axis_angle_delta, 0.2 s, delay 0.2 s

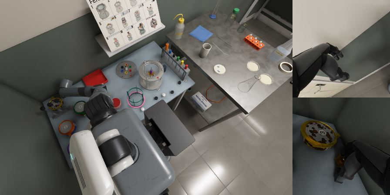R 308 -767 -9, 1 0 -100, 65 -76 0, 30, tips 17 15 108, 27 78 109, 6 44 75, -13 40 67. L 332 299 606, 0 0 -100, -100 0 0, 59, tips 17 -9 124, 27 -84 125, 6 -85 125, -16 -86 121. Base. Camera 2 43 1043, -21 -34 -92, -82 57 -2

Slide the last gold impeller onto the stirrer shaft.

right position: 0.0 0.0 -0.4; rotation: -0.79 0.55 -0.26 0.1; gripper: 3.0; thumb: 0.0 0.0 0.0; index: 0.0 0.0 0.0; middle: 0.0 0.0 0.1; ring: 0.0 0.0 0.0
left position: 0.0 0.0 0.0; gripper: 6.0; thumb: 0.0 0.0 0.0; index: 0.0 0.0 0.0; middle: 0.0 0.0 0.0; ring: 0.0 0.0 0.0
base: 0.0 0.0 0.0
